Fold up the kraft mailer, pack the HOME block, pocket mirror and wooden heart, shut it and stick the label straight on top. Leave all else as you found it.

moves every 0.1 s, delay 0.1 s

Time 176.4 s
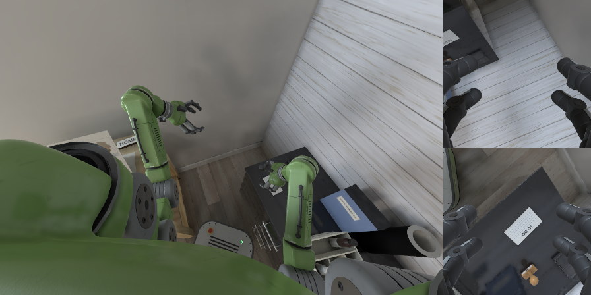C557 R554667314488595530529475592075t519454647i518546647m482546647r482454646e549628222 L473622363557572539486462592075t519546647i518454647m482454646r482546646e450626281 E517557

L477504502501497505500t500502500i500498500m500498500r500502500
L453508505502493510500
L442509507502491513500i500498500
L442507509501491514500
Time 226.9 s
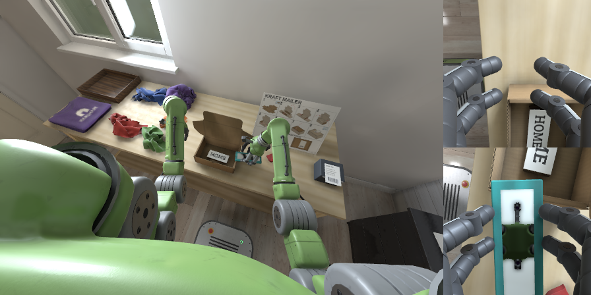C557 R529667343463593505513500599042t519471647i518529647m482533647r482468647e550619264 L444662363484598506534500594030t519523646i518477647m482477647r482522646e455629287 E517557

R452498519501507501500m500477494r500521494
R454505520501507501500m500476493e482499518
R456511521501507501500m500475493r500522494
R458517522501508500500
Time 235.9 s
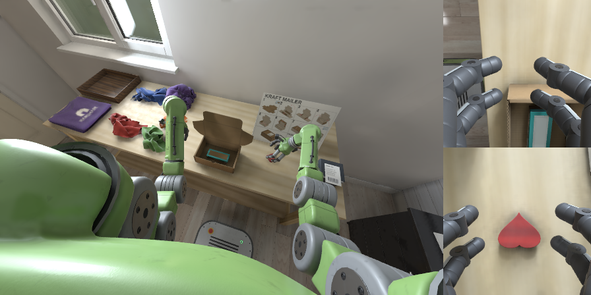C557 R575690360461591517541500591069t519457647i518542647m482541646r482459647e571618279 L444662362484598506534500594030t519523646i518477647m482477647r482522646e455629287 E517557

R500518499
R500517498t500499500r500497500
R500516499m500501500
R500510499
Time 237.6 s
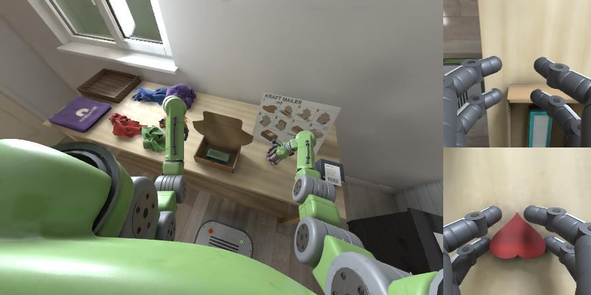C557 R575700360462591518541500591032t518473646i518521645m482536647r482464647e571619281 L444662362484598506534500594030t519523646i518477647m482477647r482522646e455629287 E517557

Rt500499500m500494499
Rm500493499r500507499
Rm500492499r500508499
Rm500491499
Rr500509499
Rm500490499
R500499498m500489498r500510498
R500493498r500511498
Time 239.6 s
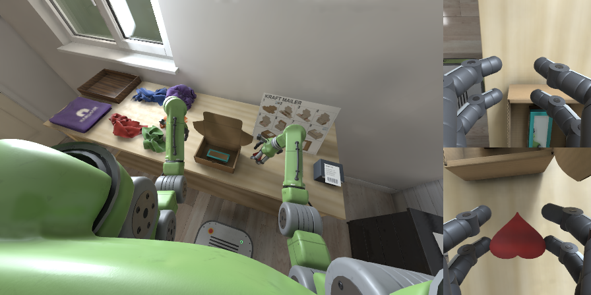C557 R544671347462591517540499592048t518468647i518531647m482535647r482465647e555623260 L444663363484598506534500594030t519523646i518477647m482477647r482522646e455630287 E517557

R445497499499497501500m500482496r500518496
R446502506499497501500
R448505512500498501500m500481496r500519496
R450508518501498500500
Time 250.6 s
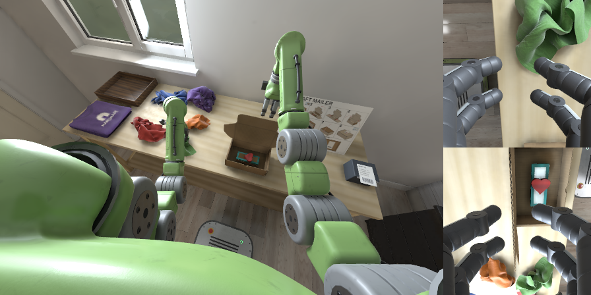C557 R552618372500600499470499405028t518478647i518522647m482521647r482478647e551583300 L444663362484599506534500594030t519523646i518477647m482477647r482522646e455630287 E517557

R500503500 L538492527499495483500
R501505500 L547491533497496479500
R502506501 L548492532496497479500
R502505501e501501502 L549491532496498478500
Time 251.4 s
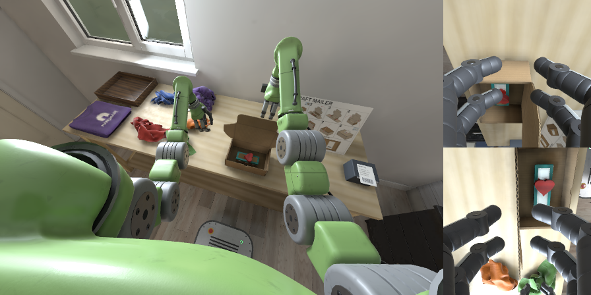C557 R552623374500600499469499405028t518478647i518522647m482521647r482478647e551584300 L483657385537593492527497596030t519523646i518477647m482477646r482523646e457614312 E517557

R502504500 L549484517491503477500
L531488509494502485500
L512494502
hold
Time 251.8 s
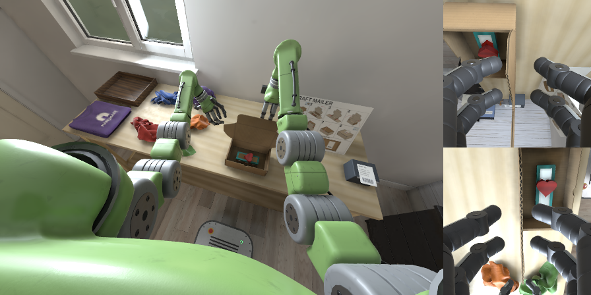C557 R553625374500600499469499405028t518478647i518522647m482521647r482478647e551585300 L499652391558579480531501595030t519523646i518477647m482477646r482523646e459603325 E517557

hold
hold
hold
R500507498500500501500t500505500i500495500m500496500r500505500 L506506495i500501500m500501500r500499500e503509500
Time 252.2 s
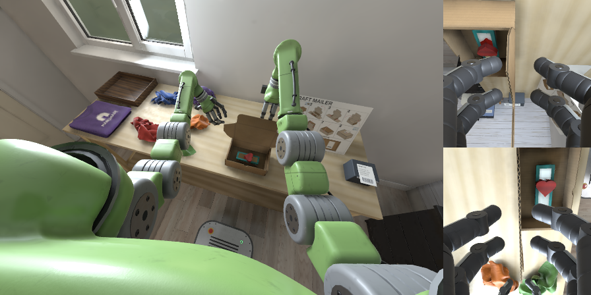C557 R553624374500600499469499405028t518478647i518522647m482521647r482478647e551585301 L499652391559579481531500595030t519523646i518477647m482477646r482523646e459603326 E517557

R500514497t500508497i500488496m500488496r500512496e501508498 L511512492t500494498i500510497m500510497r500490497e505515496
R500517496t500502500i500498500m500498500r500502500e500508496 L513515490500499500500t500498500i500502500m500502500r500498500e506515494
R500515495501499500500t500503499i500495498m500495498r500505498e500508496 L512512490t500497501i500504501m500504501r500497501e505510494
R499516494t500512496i500484494m500484494r500516494e500511496 L512514490t500498501i500501501m500502501r500499501e506508495
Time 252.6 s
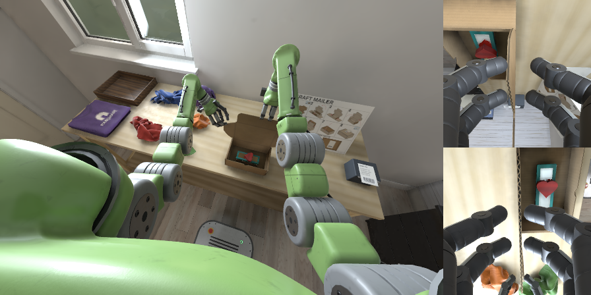C557 R552628374500600499469499405017t518483646i518516645m482515645r482485645e551586299 L503656389559579482530500595022t519520646i518482646m482482646r482518645e460607323 E517557

R499515495t500501500i500498500m500499500r500502500 L512514493t500496500
R500509497t500506498i500490497m500491497r500509497 L508509496t500492497i500513495m500512496r500488496
Rt500493503i500511504m500511504r500490504 Lt500482492i500526487m500525488r500475488
Ri500509503m500509503r500490503 Lt500499500i500502500m500502500r500498500
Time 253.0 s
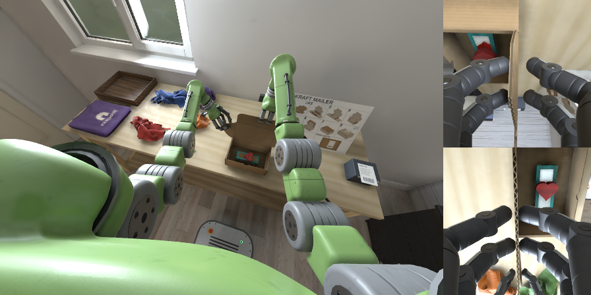C557 R552634373500600500470500405003t518489644i518508643m482508643r482491644e551591298 L507660387559579482530500595009t519514645i518489645m482489645r482511644e462610321 E517557

Rt500497502i500507503m500507503r500493503 Lt500497499i500505498m500505498r500494498
Rt500503501i500502501m500502501 Lt500487494i500520489m500520488r500478488
Ri500501500m500501500 Lt500475484i500535474m500535474r500464474
Rt500504500 Lt500477486
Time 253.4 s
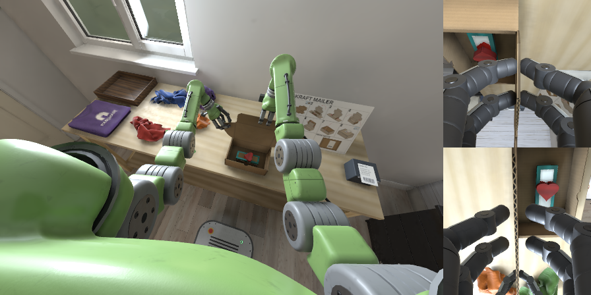C557 R552634373500600500470500405013t518487646i518516647m482516646r482483647e551591298 L507660387559579482530500595000t519508643i518494643m482494642r482507643e462610321 E517557

Rt500505500 Li500533476m500533476
Rt500505500 Lt500479487
Rt500505500
Rt500501500i500499500r500502499
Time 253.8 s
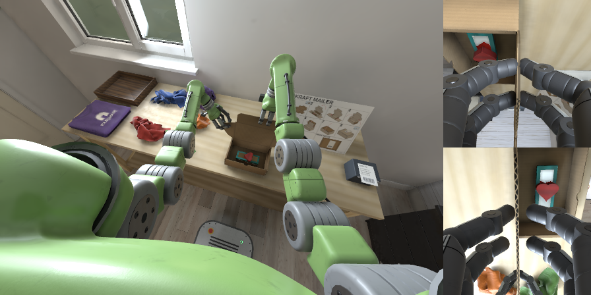C557 R552634373500600500470500405009t518492647i518517646m482517646r482484647e551591298 L507660387559579482530500595000t519507642i518495642m482495642r482507643e462610321 E517557

Rt500507496i500487496m500488496r500514495 L500499498
Rt500518489i500472486m500472486r500529485
Rt500527481i500461474m500460474r500539473
Rt500528480i500463473m500465475r500533476
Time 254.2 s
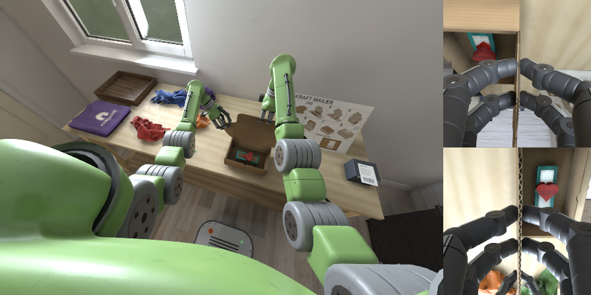C557 R552634373500600500470500405000t518496644i518510644m482509643r482495642e551591298 L507660387559579482530500595000t519507642i518495642m482495642r482507643e462610321 E517557

Rt500526481i500464474m500466476r500531477
Rr500531478
hold
Rt500526482
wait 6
R499499492511500497500 L500499498499500501500
R497501485522500494500 L500499498498500501500
R495502480526500492500 L500498497498500501500
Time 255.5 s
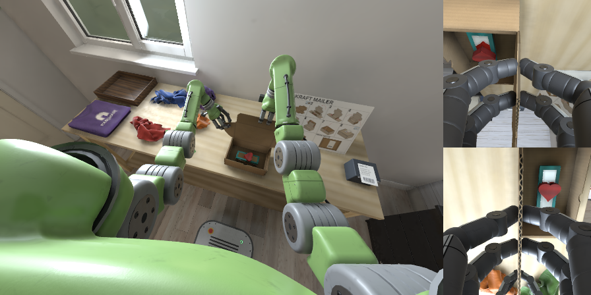C557 R552634372501600505470506405000t518497644i518509643m482508643r482496642e550595294 L507661387559579481530500596000t519507642i518495642m482495642r482507643e462610321 E517557

R495504481525500492500 L500498497498500501500
R496506484525500492500 L500498499497500501500
R496509485525500492500
R497512486526500492500i500464476m500468478r500533476 L500499501497499501500i500532476r500468477
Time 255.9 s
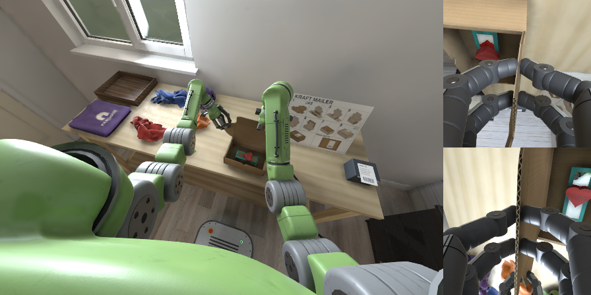C557 R550635367512590542473544414000t518497644i518509643m482507643r482495643e547618275 L507661387558579478530504595000t519507643i518495642m482494643r482506642e463608324 E517557

R498514486526500492500 L500498500497499501500
R499516487526500492500 L501498500497499501500
R499518488526500492500 L500498500497500501500
R500520490526500491500 L500498500497500501500
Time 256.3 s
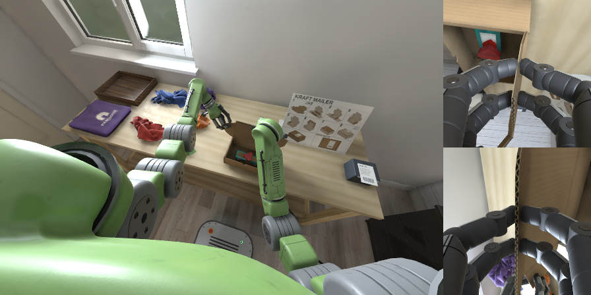C557 R549637363522566572479575437000t518497644i518508643m482507643r482495643e546635252 L508661387557578476530508595000t519507642i518495642m482493643r482506642e464605326 E517557

R501521492526500491500i500466477r500533475 L500499500497499501500
R501521493526500492500 L500499500498499501500
R502521494526500492500 L500499500
R502520495524499492500
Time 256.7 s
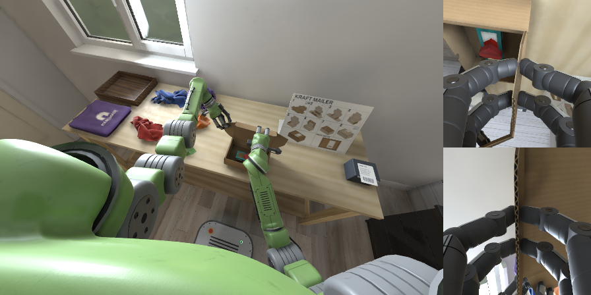C557 R548642360529532590490595470000t518496644i518508643m482507643r482495643e549643232 L508660388556578473530511595000t519507642i518495642m482494643r482506642e464603328 E517557

R502520496522499493500
R502520498522500494500
R502520499521500494500
R502520501522500494500
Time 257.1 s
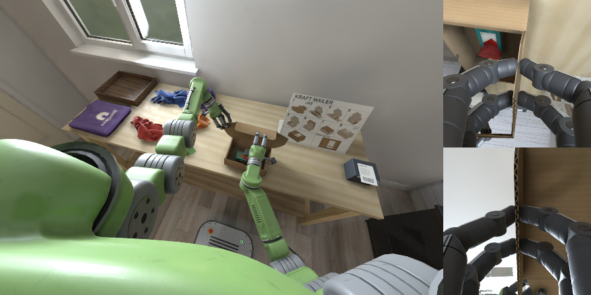C557 R548647360531496595501600503000t518496644i518508643m482508643r482495643e551646226 L508660388556578473530512595000t519507642i518495642m482494643r482506642e464603328 E517557

R503520502524500493500t501528480i500467478
R501518502522499494500
R500511500513498497500 Lm500534475
R501503498501499500500t500519488i500477487m500477487r500522486
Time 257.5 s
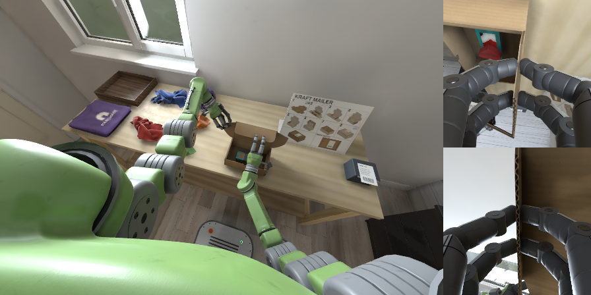C557 R548653360529463588512593535000t518496644i518508643m482508643r482496642e548647236 L508661387556578473530512595000t519507642i518495642m482494643r482506642e464603328 E517557

R502494496487501505500t500505498i500494498m500494498r500506498 L500498498502500499500
R501487494478501508500t500499500i500500501m500499500r500499500 L500498498504500499500
R500483493476499508500t500499500i500501500m500501500 L499498498505500499500
R500483496478499507500t500499499i500501499r500499499 L499498498505500499500
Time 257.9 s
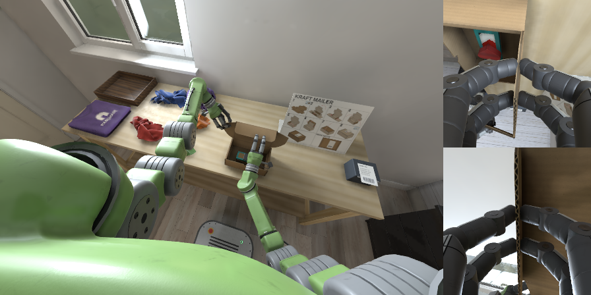C557 R548651359531476592507597523000t518494645i518509644m482509644r482494643e549647229 L508661387557578475530509595000t519507642i518495642m482494643r482506643e464605326 E517557

R500484499478499507500t500499499i500502499m500502499r500499499 L499499499504500498500
R499484500477499508500t500498499i500504499m500503499r500498499 L500499500504500498500
R499483500477499507500t500499500i500502500m500502500r500500499 L500499500504500499500
R496482496479499506500t500492501i500507502m500507502r500493502 L500498499503500499500
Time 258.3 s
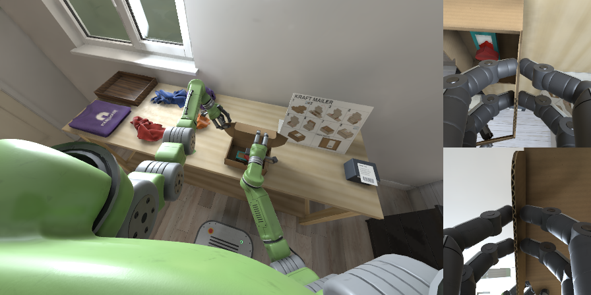C557 R549644359531510595496600491004t518491645i518511643m482511643r482491643e550645226 L507661388558579479530503595000t519507642i518495642m482494643r482506643e463608323 E517557

R495481490482499506500t500491502m500507503r500491503
R495481486483500506500t500491501i500505502 L500498498501500500500
R497481486483500506500t500496501i500503502r500495502
R514484486482499511500t500495500i500505501m500505501r500494501 L500499498
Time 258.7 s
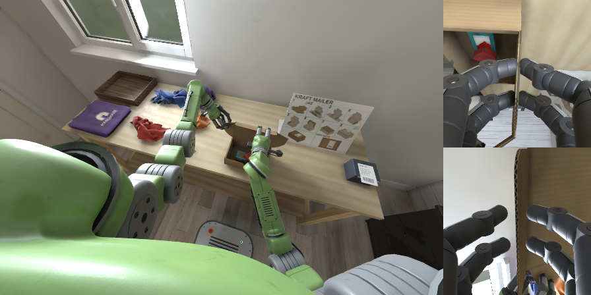C557 R547637356528537589488593464019t518483646i518517645m482518645r482484645e549642231 L507660387559579482530500595000t519507642i518495642m482494643r482506643e463609322 E517557

R534489486481497517500r500495501
R545491485480497521500
R548491486480496522500i500502500
R547495492480495522500r500499500
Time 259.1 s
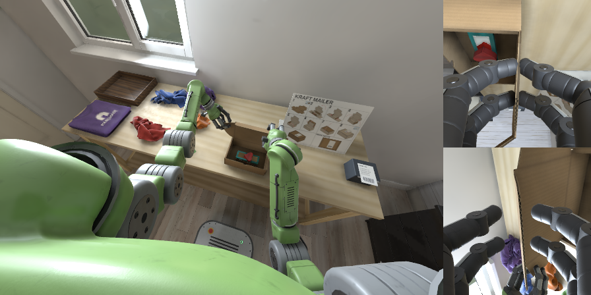C557 R558633349513564575472575441028t518478646i518522646m482522646r482478646e550637239 L507660387559579482530500595000t519507642i518495642m482494643r482506643e463610322 E517557

R547501500480494523500
R546507510480492523500 L500499499
R544511518481490523500
R538515520482489521500
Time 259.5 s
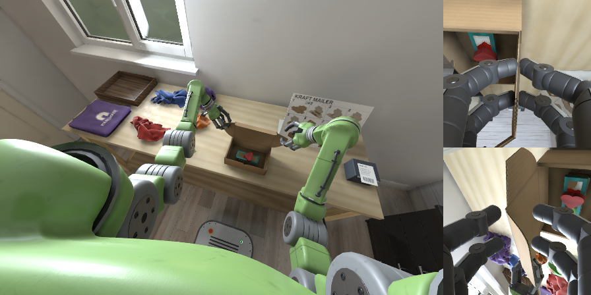C557 R576634349482582554459543420029t518478646i518523646m482522646r482477646e562626256 L507660387559579482530500595000t519507642i518495642m482494643r482506643e462610322 E517557

R532518519484490519500
R522524518486491517500
R510532519489491515500e529459539 Le500500502
R501532516492493511500
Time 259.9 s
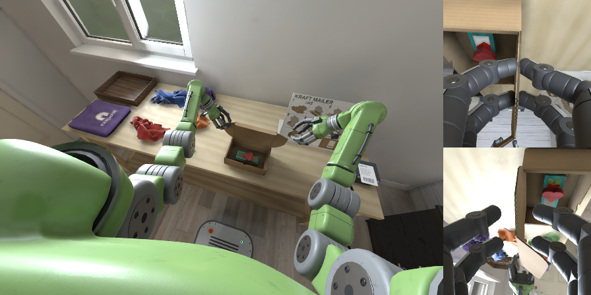C557 R590642357451582528464510407029t518478646i518523646m482522646r482477646e580609275 L507660387559579482530500595000t519507642i518495642m482494643r482506643e462610321 E517557

R498519507496497505500
hold
hold
R497500498
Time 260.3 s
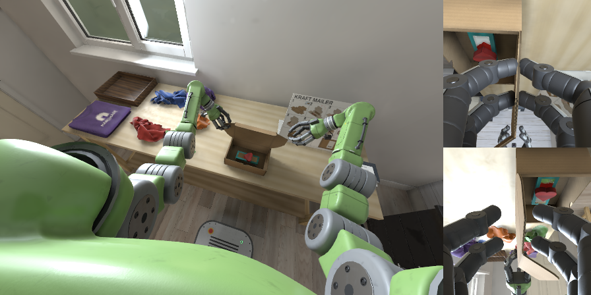C557 R590651360440578518471499404029t518478646i518523646m482522646r482477646e586601283 L507661387559579482530500595000t519507642i518495642m482494643r482506643e462611321 E517557

R498500499500500500500
hold
L499499499
Lm500534474r500468478
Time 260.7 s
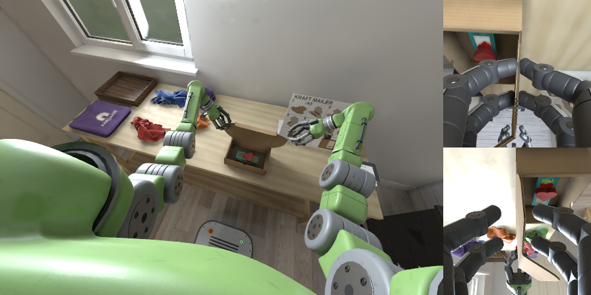C557 R590651361441578518470500405029t518478646i518523646m482522646r482477646e586601284 L507661387559579482530500595000t519507642i518495642m482494643r482506643e462611321 E517557

hold
hold
R493505496502501499500 L499498498
R487512495503502499500t500505499i500491498m500491498r500509498
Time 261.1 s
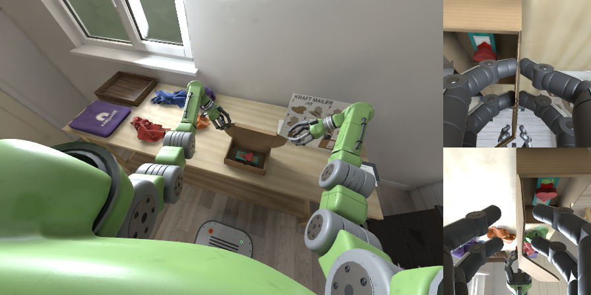C557 R590651361441578518470500405029t518478646i518523646m482522646r482477646e586601284 L507661387559579482530500595000t519507642i518495642m482494642r482506643e462611321 E517557

R485515494504503499500t500501500i500498500m500498500r500502500
R486514495504502499500t500503501i500496501m500496501r500504501
R487514498t500503501i500498501m500498501r500502501
R488513502501501500500i500496500m500496500r500504500
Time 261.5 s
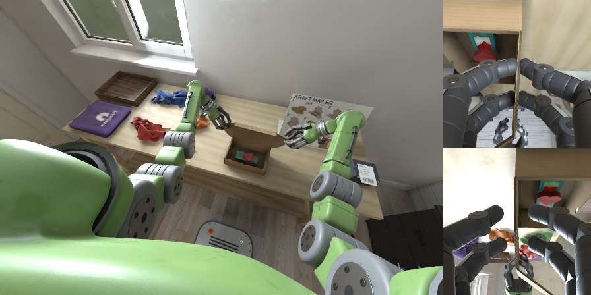C557 R585657359443578524467505406023t518480646i518519646m482519646r482481646e580610278 L507661387559579482530500595000t519507642i518495642m482494642r482506643e462611321 E517557

R493509502t500505500i500495500m500494500r500506500
Rt500505500i500495500m500495500r500505500
Rt500505500i500495500m500495500r500505500
Rt500505500i500495500m500495500r500505500
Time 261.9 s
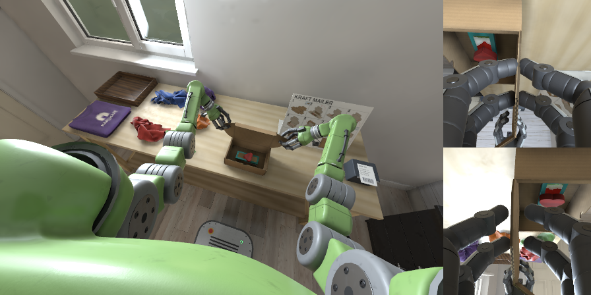C557 R582661360443578525467506406013t518486647i518514647m482513647r482486647e579612277 L507661387559579482530500595000t519507642i518495642m482494642r482506643e462611321 E517557

Rt500505500i500495500m500495500r500506500
Rt500505500i500495500m500495500r500500499
Rt500505500i500495500m500495500
Rt500505497i500492496m500492496r500510496
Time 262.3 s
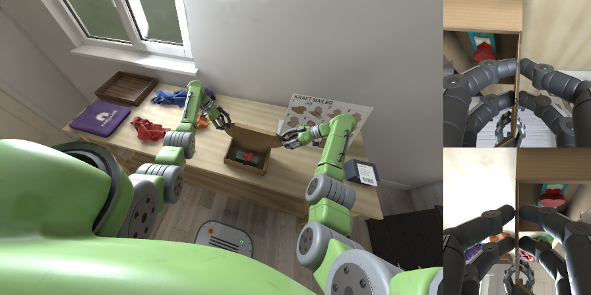C557 R582661361443578525466506406002t518491647i518509647m482508647r482490647e579612277 L507661387559579482530500595000t519507642i518495642m482494642r482506643e462611321 E517557

R499499499t500518490i500475485m500475485r500528486
Rt500528481i500461471m500462471r500541473
Rt500531478i500458466m500459466r500543467
R499499498500501500500i500459467r500542468 L499499498500498500500
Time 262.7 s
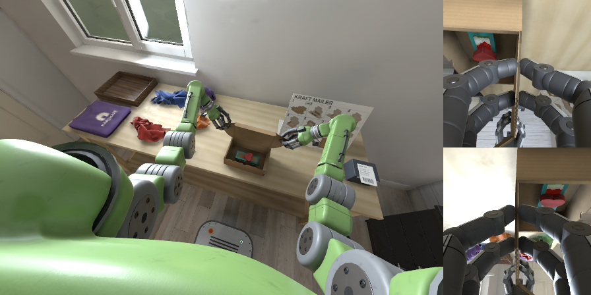C557 R582661360443578525466506406000t518494646i518506646m482505646r482493645e579613277 L507661387559579482530500595000t519507642i518495642m482494642r482506643e462611321 E517557

R497499494500510500500t500529479 L499500493502488499500
R495499490500520501500t500529480 L498500487503478498500
R492499487501525501500r500541469 L497500481503473498500
R491499487501526501500 L499500481503472498500
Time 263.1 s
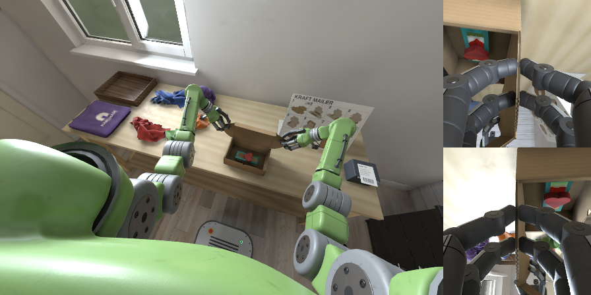C557 R581662358447578533453505412000t518494645i518506645m482506646r482494645e575617270 L506661385562579493514497599000t519507642i518495642m482494642r482507643e460619311 E517557

R491500489501526502500 L502500483502472498500
R491500492500525502500 L504501486500472497500
R490501494500525502500 L506502487500472497500
R489501494501526502500 L506502487500472498500
